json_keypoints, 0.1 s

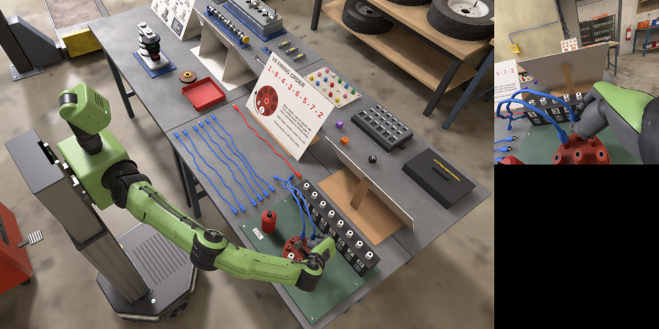R 460 -622 995, 27 65 -71, 93 -38 0, 2, tips 16 35 124, 16 60 125, 7 45 62, -10 43 56. Base. Camera -36 -859 2113, 38 44 -81, 76 -65 0
{"arm": {"points": [428.5, -699.3, 1080.3, 449.9, -617.3, 994.6, 470.7, -625.8, 994.7], "thumb": [15.5, 35.2, 123.6], "index": [16.0, 59.9, 125.1], "middle": [6.7, 45.3, 62.3], "ring": [-9.9, 43.4, 55.7]}, "base": [0.0, 0.0, 0.000]}

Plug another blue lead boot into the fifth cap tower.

{"arm": {"points": [428.5, -698.9, 1073.2, 451.9, -617.7, 987.4, 470.3, -625.4, 987.5], "thumb": [21.5, 73.2, 102.6], "index": [23.7, 21.8, 102.0], "middle": [6.7, 45.3, 62.2], "ring": [-9.9, 43.5, 55.8]}, "base": [0.2, 0.0, 0.000]}
